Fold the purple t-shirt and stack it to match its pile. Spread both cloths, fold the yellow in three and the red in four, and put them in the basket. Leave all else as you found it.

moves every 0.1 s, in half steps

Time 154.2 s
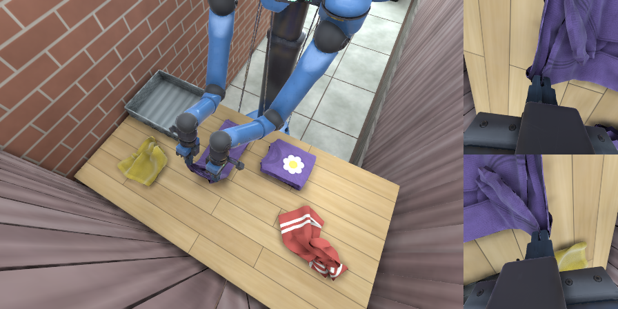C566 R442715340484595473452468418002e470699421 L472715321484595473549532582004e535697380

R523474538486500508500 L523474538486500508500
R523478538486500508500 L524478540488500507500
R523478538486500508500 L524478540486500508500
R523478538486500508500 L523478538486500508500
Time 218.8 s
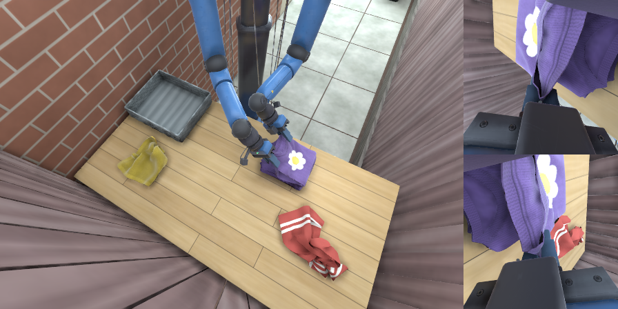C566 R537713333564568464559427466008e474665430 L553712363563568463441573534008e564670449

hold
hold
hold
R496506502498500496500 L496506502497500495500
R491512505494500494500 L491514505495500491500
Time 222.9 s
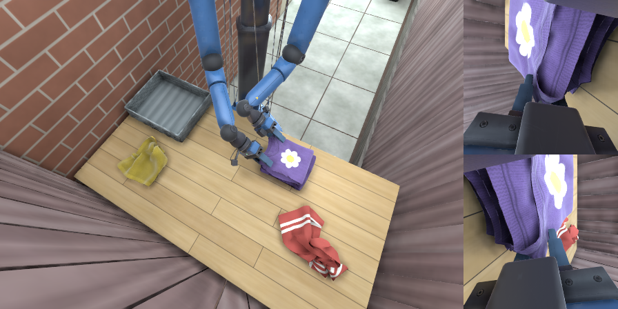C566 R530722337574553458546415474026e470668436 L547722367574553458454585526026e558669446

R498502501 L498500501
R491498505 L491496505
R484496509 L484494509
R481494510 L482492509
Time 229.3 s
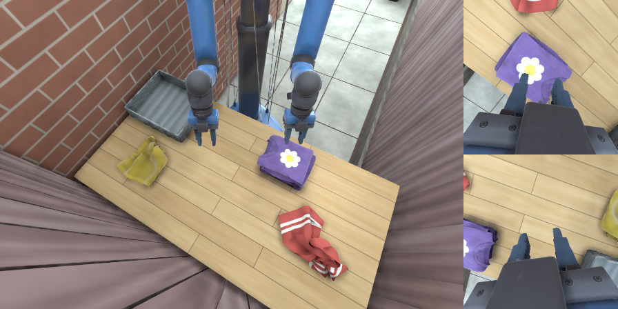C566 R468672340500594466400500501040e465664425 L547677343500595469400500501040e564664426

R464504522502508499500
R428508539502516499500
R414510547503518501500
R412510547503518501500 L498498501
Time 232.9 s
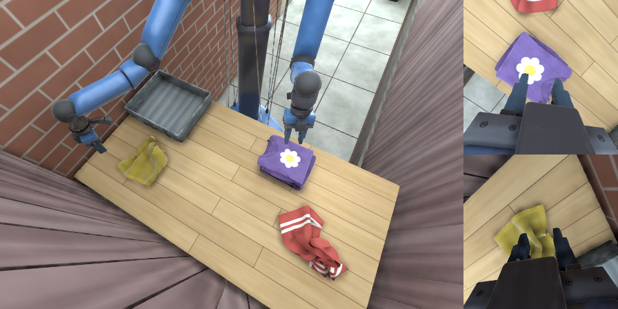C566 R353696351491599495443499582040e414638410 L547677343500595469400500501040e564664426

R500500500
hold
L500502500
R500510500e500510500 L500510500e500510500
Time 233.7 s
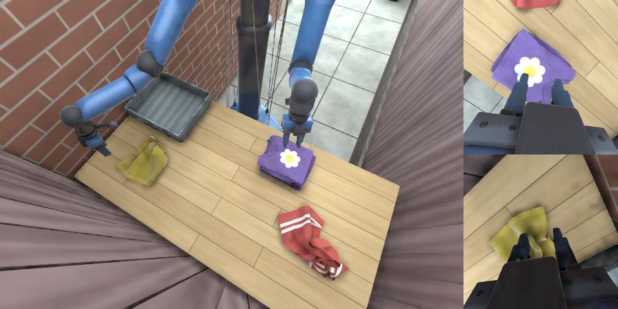C566 R353706351491599495443499582040e414645411 L547687343500595469400500501040e564672427

R500548500e500540500 L500548500e501542502
R500540500e500540500 L500540500e500540500
R500536500e500540500 L500536500e499540498
R500538500e500540500 L501538502e499540498
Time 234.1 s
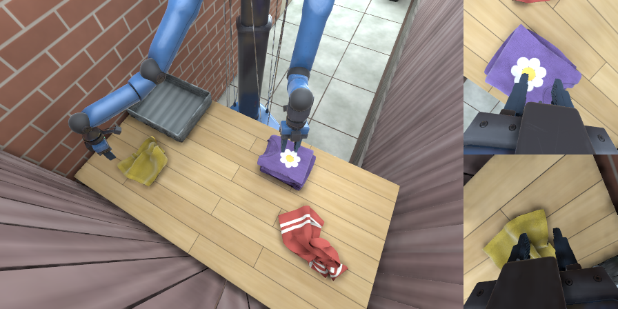C566 R353715351491599494443499582040e414654410 L547696343500595469400500501040e564681427

R500540500e500540500 L501540502e500540500
R500538500e500540500 L500538500e499540498
R500538500e500542500 L500538500e499540498
R500534500e500542500 L500534500e498540496
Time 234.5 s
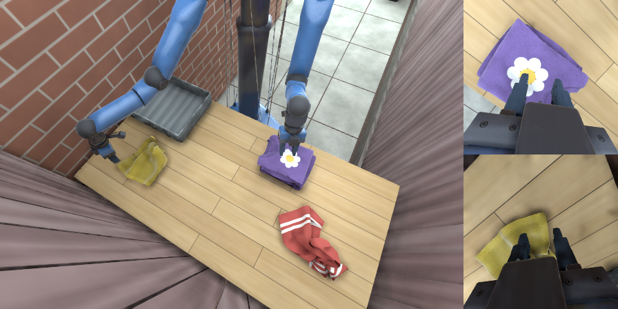C566 R353724350491599495443499582040e414663410 L547705343500595469400500501040e564690427

R501524502e500538500 L500524500e498534492
R501510502e500522500 L500510500e499518494
hold
hold
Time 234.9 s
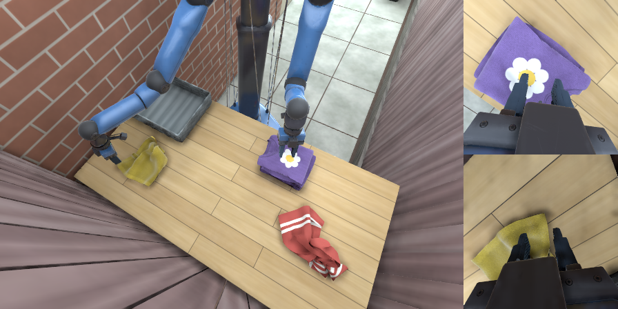C566 R353726351491599495443499582040e415668411 L547707342500595469400500501040e563695426

hold
hold
R499514498
R498528496
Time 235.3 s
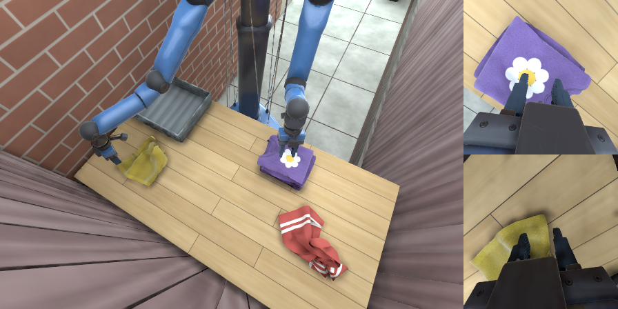C566 R353728350491599495443499582040e414668410 L547707343500595469400500501040e563694426

R498532496
R498530496497502499500
R498530496
R499530498500500500500
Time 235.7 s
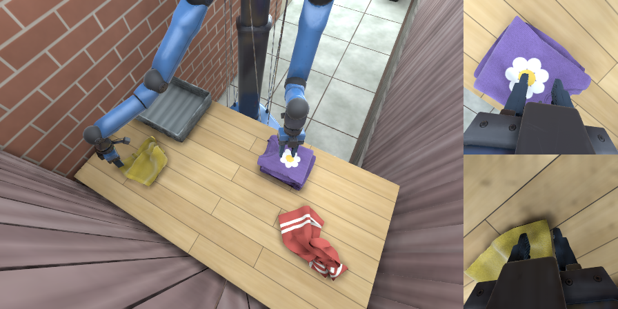C566 R352735350492599494444501583040e413666410 L547707343500595469400500501040e564695426

R499530498
R500530500
R500518500
hold
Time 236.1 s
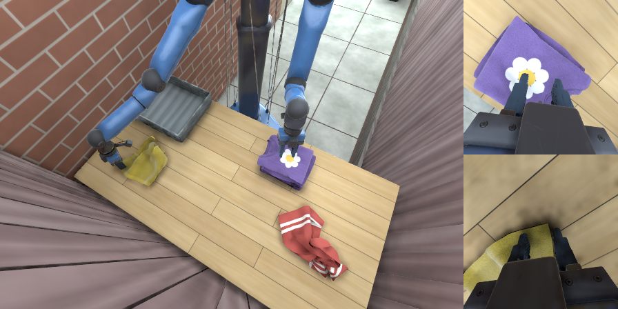C566 R352740349492599494444500583040e412664408 L547707342500595469400500501040e564695426

L501500502
R501500502
hold
R500502500
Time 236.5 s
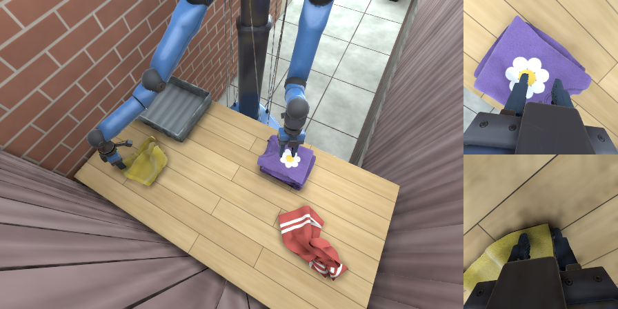C566 R352740349491599494444500583040e412664408 L547707343500595469400500501040e564695426

R500502500500500500490
R500502500
hold
hold
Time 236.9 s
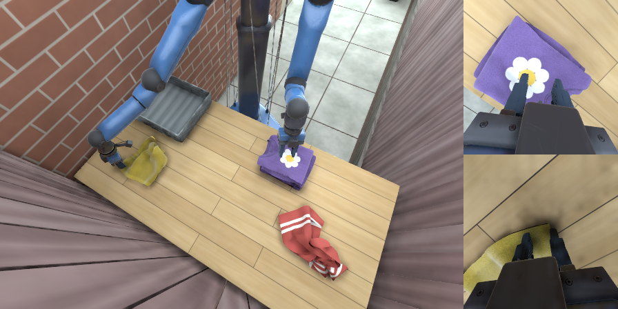C566 R352741349491599494444500583030e412663408 L547707343500595469400500501040e564695426

hold
R500502500
R500504500
R500504500
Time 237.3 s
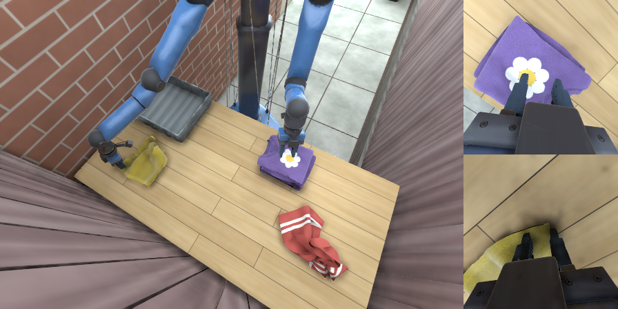C566 R352741349492599494444500583030e412663408 L547707343500595469400500501040e564695426

R500504500
R498504501
hold
R500506500
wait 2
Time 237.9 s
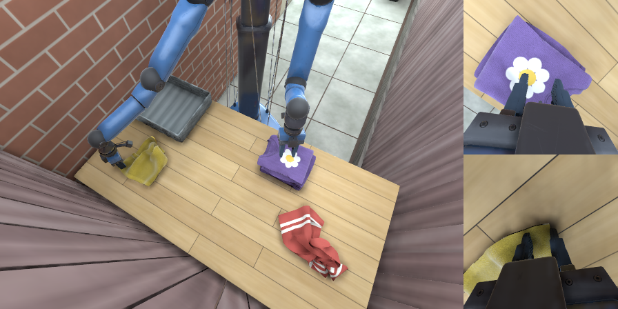C566 R352741349492599494444500583030e411662407 L547707343500595469400500501040e564695426

hold
hold
hold
hold
hold
hold
hold
hold
hold
hold
hold
hold
hold
hold
R498506501
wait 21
R500508500500500500490
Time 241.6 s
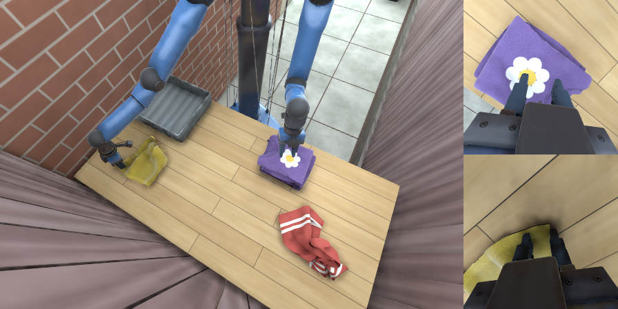C566 R352741349492599494444501583030e411662407 L547707343500595469400500501040e564695426

hold
R498506501
hold
hold
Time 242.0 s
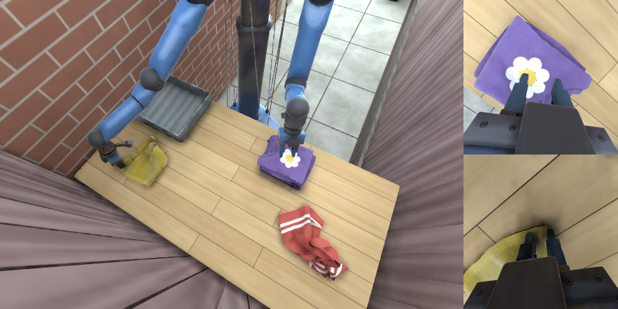C566 R352741349492599493444501583021e411662407 L547707343500595469400500501040e564695426

R501506502501500502497
hold
hold
R501508502502500499491
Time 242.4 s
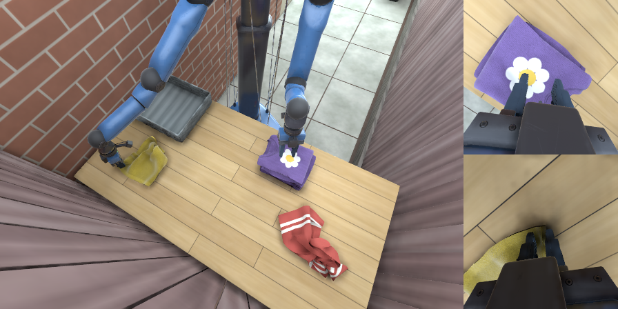C566 R352741349491599493444501583012e411662408 L547707343500595469400500501040e564695426

R501508502502500499491
R500508504500500500495
R499508503500500500495
R499506503502500499495
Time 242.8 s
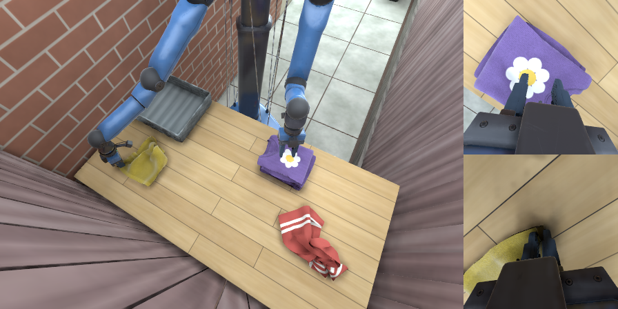C566 R352741349492599493444501583006e411662407 L547707343500595469400500501040e564695426

hold
R501508502
hold
hold
R501506502501500502490
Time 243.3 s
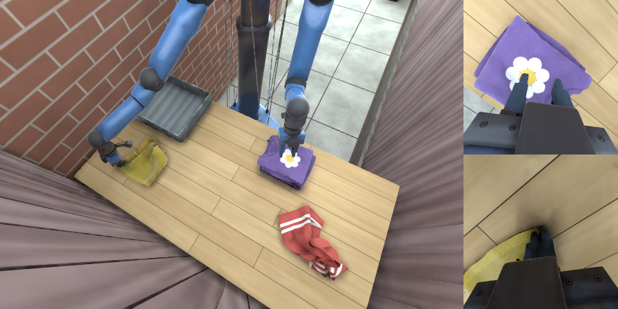C566 R352741349492599493444501583004e411661407 L547707343500595469400500501040e564695426

hold
hold
R502508504
hold
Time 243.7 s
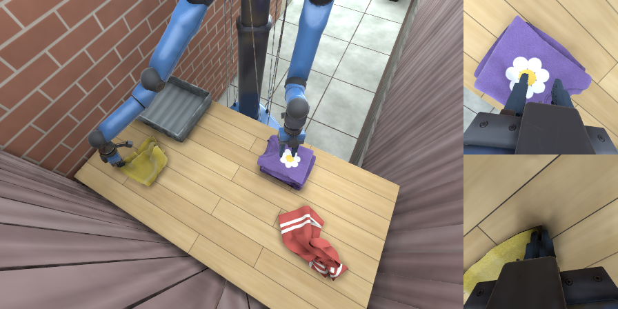C566 R352741349491599493444500583004e411662407 L547707343500595469400500501040e564695426

hold
R508476502498500501500
R515450508497500504500
R521434509498500505500
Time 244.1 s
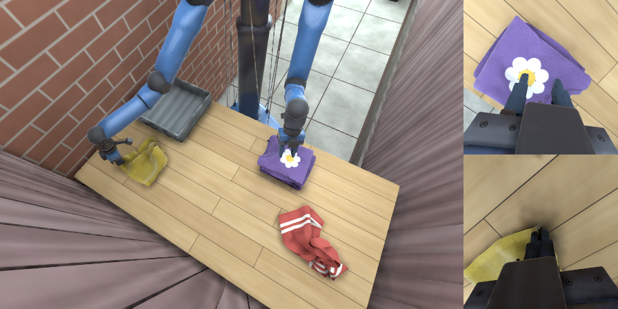C566 R353736350490599492444501583004e415669411 L547708343500595469400500501040e564695426

R525422509497500506500
R534420504497498506500
R548434492496490505500
R557444483494482506500
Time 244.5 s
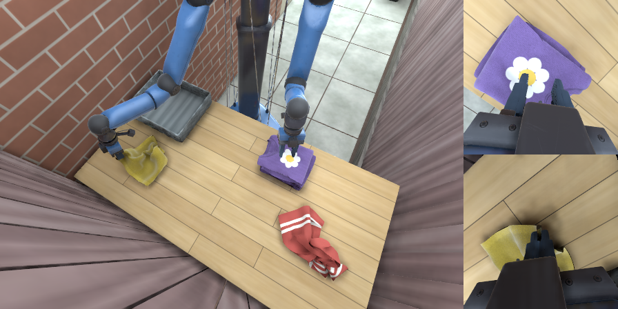C566 R362719350485598488440501580004e422677415 L547707343500595469400500501040e564695426

R562448480494480506500
R563448482494480506500
R561446483494478506500
R560446481494480506500
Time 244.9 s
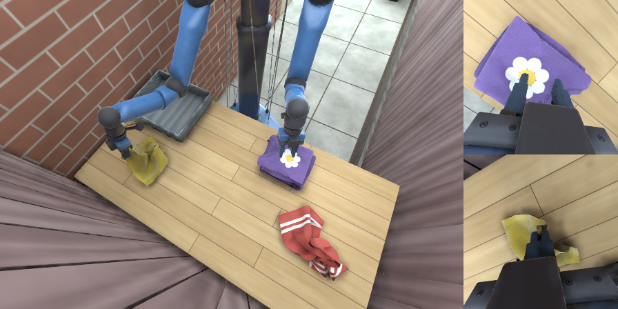C566 R374709346483597481429501571004e430682416 L547707343500595469400500501040e564695426

R560448481494480506500
R560448481494480506500
R560448481492478507500
R562448480492478507500
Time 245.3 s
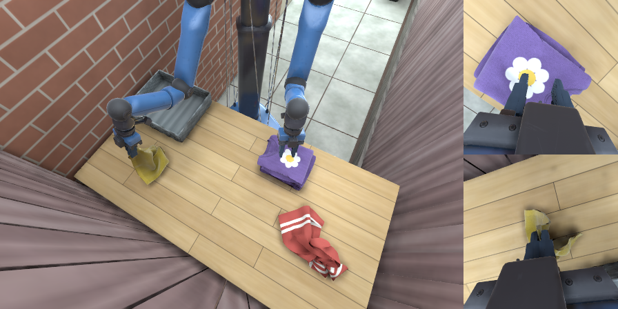C566 R389696341481594472418500557004e435683415 L547707343500595469400500501040e564695426

R562448480493480504500
R564454484493482504500
R572468486493482504500
R577480488492484502500
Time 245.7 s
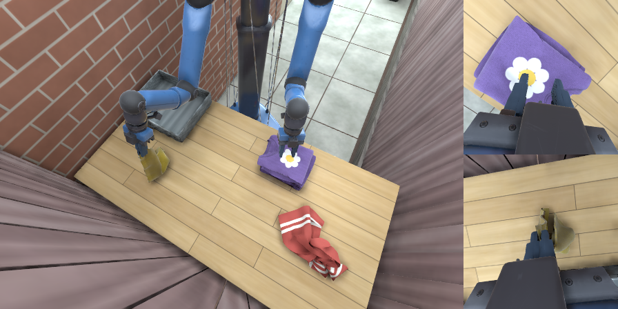C566 R404687337482592465411500546004e441684413 L547707343500595469400500501040e564695426

R577484488492484502500
R578484490494484501500
R580484489494486501500
R580484489492486502500
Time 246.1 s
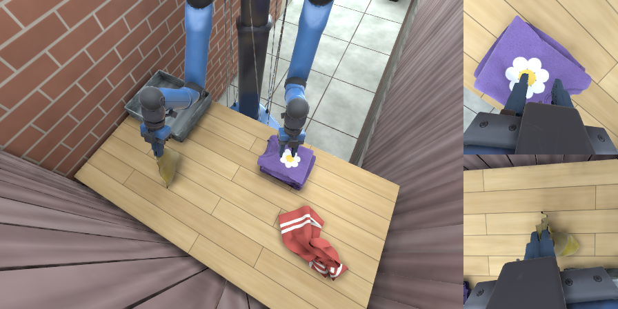C566 R422684334485590458407501536004e448687414 L547707343500595469400500501040e564695426

R580484489491484500500
R580484489491484500500
R577482488492484502500
R578482490492484502500
